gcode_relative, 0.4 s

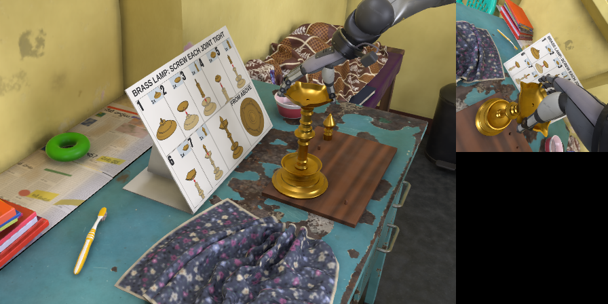R 482 -290 238, -2 3 -100, 95 -31 -3, 81, tips 2 3 105, 18 109 91, -1 103 100, -19 98 96. Base. Camera 750 629 734, -8 -83 -55, -100 9 1

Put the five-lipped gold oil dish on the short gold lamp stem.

G91 G1 X0.5 Y0.7 Z-7.7 A0.0 B0.0 C0.0 S76.0
